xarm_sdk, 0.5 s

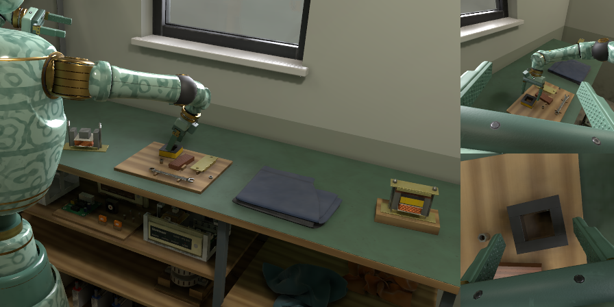R 550 -343 61, 1 42 -91, 100 -5 -1, 88. L 400 -11 471, 38 -91 -18, -92 -35 -15, 110. Base. Camera -1065 -927 815, 89 20 -42, 25 -97 7
right.set_servo_cartesian([550.1, -343.2, 60.7, -179.6, -24.6, 87.2])
right.set_gripper_position(677)
left.set_servo_cartesian([399.7, -11.0, 471.4, -140.3, -76.6, -108.0])
left.set_gripper_position(850)
base.move(0.0, 0.0, 0.0)

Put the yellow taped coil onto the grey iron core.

right.set_servo_cartesian([551.2, -331.6, 31.6, -179.9, -24.5, 87.2])
left.set_servo_cartesian([399.8, -10.8, 471.4, -140.1, -76.6, -108.2])
base.move(0.1, 0.0, 0.0)
